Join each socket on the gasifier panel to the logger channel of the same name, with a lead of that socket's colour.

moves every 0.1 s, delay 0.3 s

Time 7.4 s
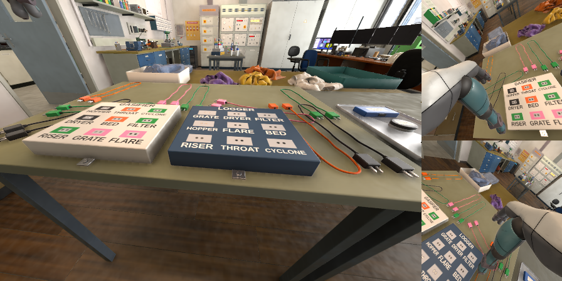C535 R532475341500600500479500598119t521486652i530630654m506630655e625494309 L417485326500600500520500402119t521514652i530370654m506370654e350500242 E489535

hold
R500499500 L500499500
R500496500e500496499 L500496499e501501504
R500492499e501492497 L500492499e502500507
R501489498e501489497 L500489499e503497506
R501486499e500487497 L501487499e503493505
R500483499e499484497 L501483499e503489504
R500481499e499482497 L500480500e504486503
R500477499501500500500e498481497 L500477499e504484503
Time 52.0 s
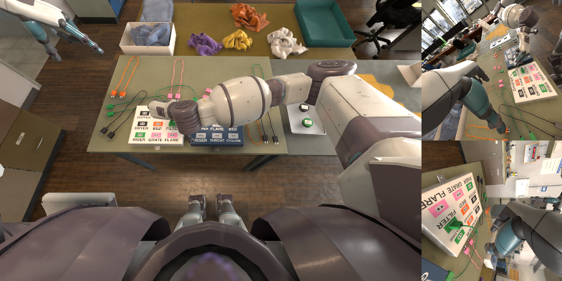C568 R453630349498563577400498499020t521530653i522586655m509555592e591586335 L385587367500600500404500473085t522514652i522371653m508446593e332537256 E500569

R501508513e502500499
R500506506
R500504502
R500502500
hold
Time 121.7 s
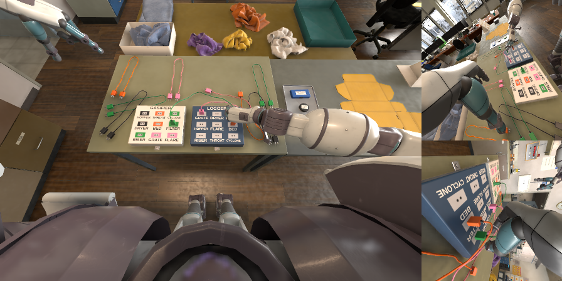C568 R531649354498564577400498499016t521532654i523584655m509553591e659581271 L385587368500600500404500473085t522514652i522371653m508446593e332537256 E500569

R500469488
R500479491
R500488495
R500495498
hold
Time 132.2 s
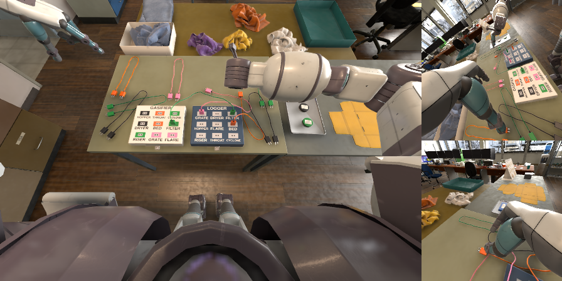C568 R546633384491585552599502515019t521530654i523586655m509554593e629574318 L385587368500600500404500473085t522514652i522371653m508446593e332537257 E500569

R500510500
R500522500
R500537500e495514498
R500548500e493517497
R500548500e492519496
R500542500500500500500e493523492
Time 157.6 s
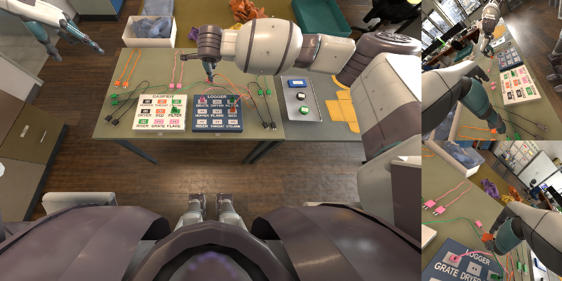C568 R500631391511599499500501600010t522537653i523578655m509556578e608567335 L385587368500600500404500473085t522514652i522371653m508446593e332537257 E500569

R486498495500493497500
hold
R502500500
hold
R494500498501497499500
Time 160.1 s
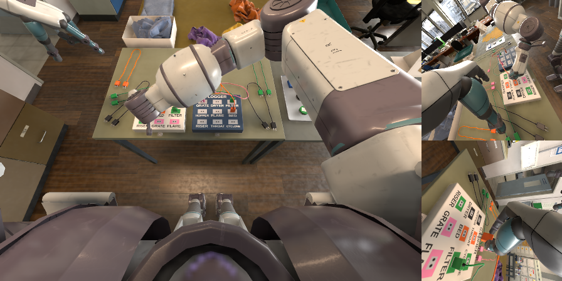C568 R432638358521572566405501530010t523537653i523578655m509556578e548556350 L385587368500600500404500473085t522514652i522371653m508446593e332537257 E500569

R503516497506487500500t500512497i501489497e522525492
R502509498505491500500t500508498i501493498e518517494
R501505498502495500500t500506498e513516494
Re509512495
R500500501
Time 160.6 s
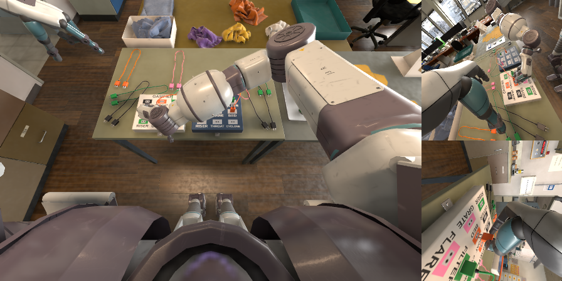C568 R432650356502562579400500503009t523537653i523577655m509556578e557571346 L385587368500600500404500473085t522514652i522371653m508446593e332537257 E500569

hold
hold
hold
R500500500501500500500
R500500500
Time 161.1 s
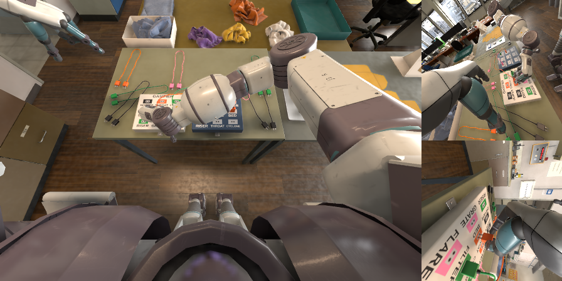C568 R433652356500561579400500500010t523536653i523577655m509556578e561576345 L385587368500600500404500473085t522514652i522371653m508446593e332537257 E500569

hold
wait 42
R499500500501500500500t499508499i501492498
R498500499503500499500
R498501499504500499500
R499502499t501508498
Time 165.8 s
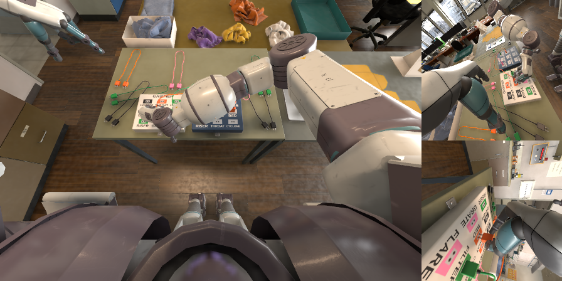C568 R433652356500560580400500500010t523536653i523577655m509556578e561576345 L385587368500600500404500473085t522514652i522371653m508446593e332537257 E500569

R500503500
R500503500
R500502500
hold
hold
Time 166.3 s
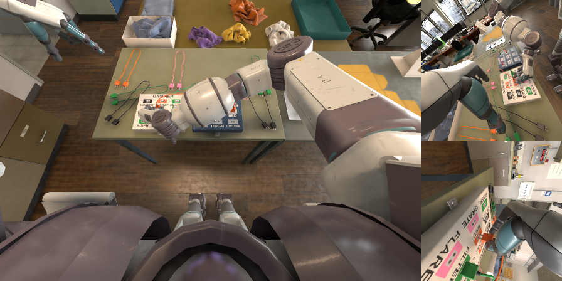C568 R432652356501557582400501500010t522537653i523577655m509556578e560578344 L385588368500600500404500473085t522514652i522371653m508446593e332537257 E500569

hold
hold
hold
hold
hold
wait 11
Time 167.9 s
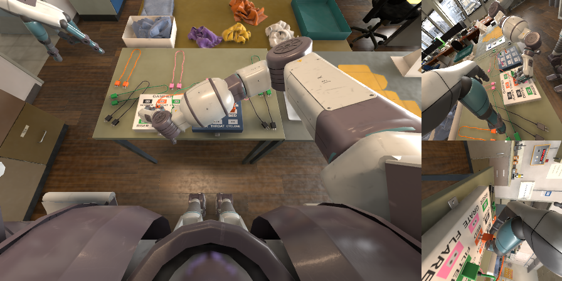C568 R432653356501557582400501500010t522537653i523577655m509556578e560578344 L385587368500600500404500473085t522514652i522371653m508446593e332537257 E500569

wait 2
R500502500
R500503500
hold
Rt501509498i501490497
Rt502511497i502488496
Rt502513497i502487496
Rt502515496i502485495
Rt502516496i503484495
Rt502517495i503483494
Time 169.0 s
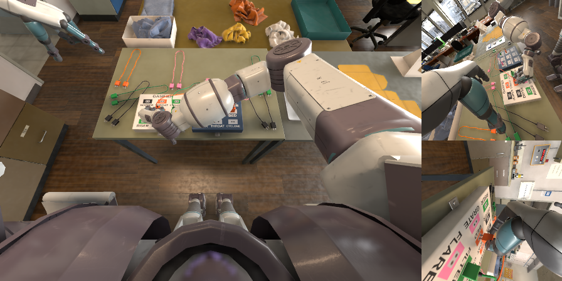C568 R432653356501557582400501500009t522537653i523577655m509556578e560579344 L385588368500600500404500473085t522514652i522371653m508446593e332537257 E500569

R501503501
R501505501500500501500
R501507501500501502500
R501508501500501502500
R501508501500501502500
R501509501499501502500
R501508502499501501500
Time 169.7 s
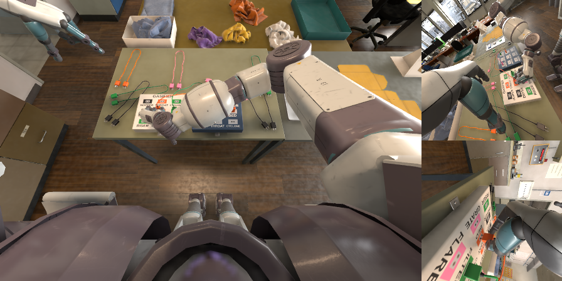C568 R432655356500557582400499501008t522538653i524577654m509556578e560580343 L385587368500600500404500473085t522514652i522371653m508446593e332537257 E500569

R501508502t506515496
R501507502
hold
hold
hold
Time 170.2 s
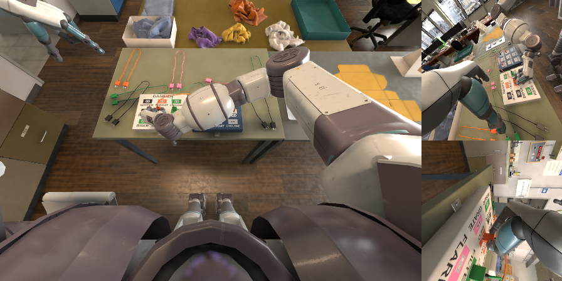C568 R432656357500557582400496503008t519539652i523578655m509556578e561584342 L385588368500600500404500473085t522514652i522371653m508446593e332537258 E500569

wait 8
Rt506515496i502483495
R500503501t503507498i501492498
R500502500t499500500i501500500e499498502
R500500500t500499500i500501500e499497502
R500498500e500497501
R500489501t501499500i499500500e501493502
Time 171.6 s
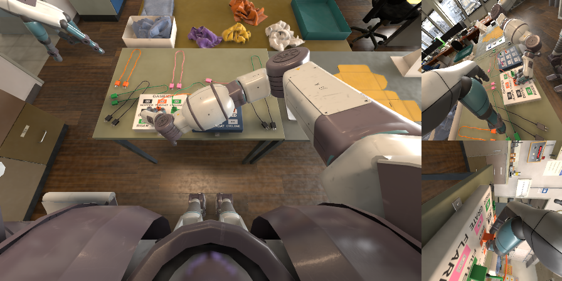C568 R432656357500557582400496503008t521538653i523578655m509556578e561583342 L385587368500600500404500473085t522514652i522371653m508446593e332537257 E500569

R500480500t500499500i500501500e501488504
R500468501t500495500i499505500m500500501e502480508
R500460505m500499506e503473510
R500458516m500500507e505469510
R500462527m500500507e507468509
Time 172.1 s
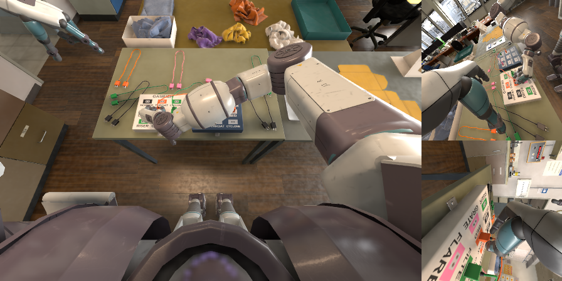C568 R432652356500557582400497503012t521536653i523580655m509556578e561580343 L385587368500600500404500473085t522514652i522371653m508446593e332537257 E500569

R500470538i500501500e507471507
R500479544t501499501m500500503e507476505
R500488542m500500503e505483503
R500497536e503491502
R500503523m500500503e501498501
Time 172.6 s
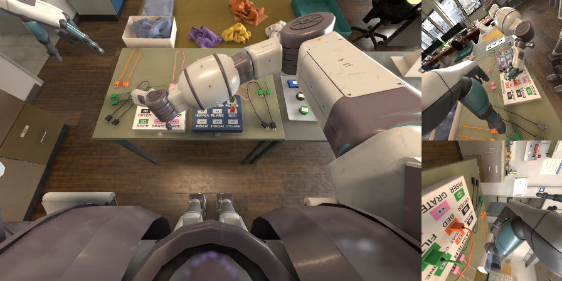C568 R432633365500557582400497503018t521532653i522585655m509556586e564564348 L385587368500600500404500473085t522514652i522371653m508446593e332537257 E500569

R500506512
R500505505
Rm500499502
hold
R500501499
